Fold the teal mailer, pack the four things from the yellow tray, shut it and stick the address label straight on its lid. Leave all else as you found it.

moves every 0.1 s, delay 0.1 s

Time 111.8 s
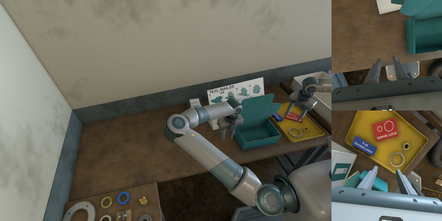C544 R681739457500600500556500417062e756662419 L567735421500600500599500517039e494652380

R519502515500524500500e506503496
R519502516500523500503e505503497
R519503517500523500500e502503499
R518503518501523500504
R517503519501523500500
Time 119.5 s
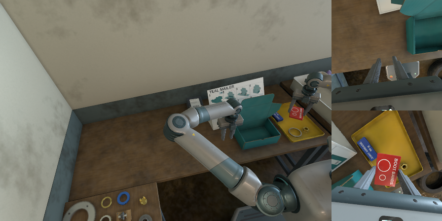C544 R691740466501600500589499455074e760665417 L567735421500600500599500517039e494651379

R487497487500477501500
R487498488500477501500
R487498488500477500500
R487498489500477500500
R486498490500476500500
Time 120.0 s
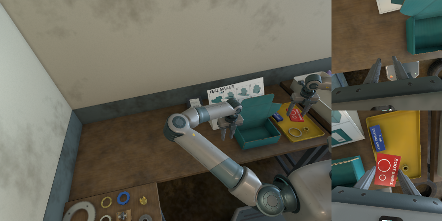C544 R686739461500600500599500489074e759665418 L567735421500600500599500517039e495651379

R484499490500477500500e491497507
R473499487500482500500
R460500485500488500500
R447501486
R438503489e453492530
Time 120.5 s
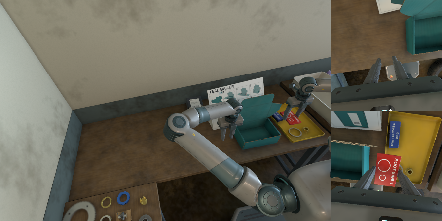C544 R672739455501600500599499516074e750663424 L567735421500600500599500517039e495651379

R433504491e444492532
R432505493e440494531
R433508493e440500529
R436515494e442505526
R449530495e452515522
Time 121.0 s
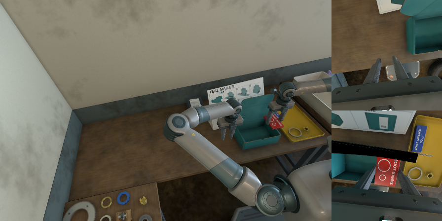C544 R647742452501600500599499516074e731661433 L567735421500600500599500517039e495651379

R464545496e464525518
R482557497e479534514
R493560498e487537511
R499552499e495532507
R501541499
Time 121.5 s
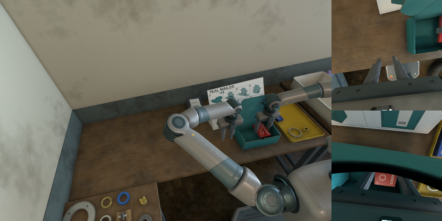C544 R635763450501600499599499516074e716670440 L567735421500600500599500517039e495651379

R501524499
hold
R500502499
hold
hold
R500500499500500500511
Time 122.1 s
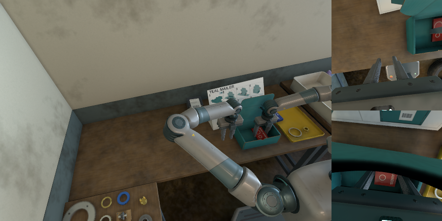C544 R635771450501600500599500517074e715677442 L567735421500600500599500517039e494651379

hold
hold
hold
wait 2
R501490499
R501473500
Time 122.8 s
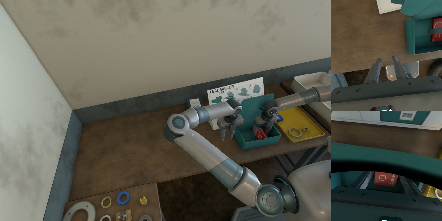C544 R635771450501600500599499517085e715676442 L567735421500600500599500517039e494651379

R501455500
R500441499
R507439499500499500497e509467491
R519445501e520468487
R536458503500499500497
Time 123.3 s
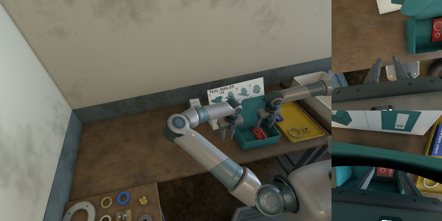C544 R636751451500600500599500517082e717667439 L567735421500600500599500517039e494651379

R552474504
R563486505500499500495
R568492506
R569494506500499500496e555506471
R568494506500499499500e552504469
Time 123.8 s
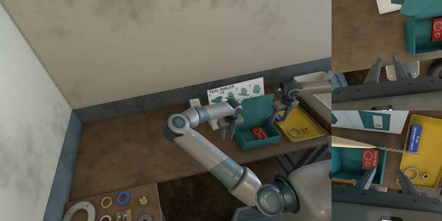C544 R659742454500600500598500518069e737662431 L567735421500600500599500517039e494651379

R565494511500498499495
R561496520500498499500
R548498534500497499495
R529501549500497500500
R509504559500497499500e477504519
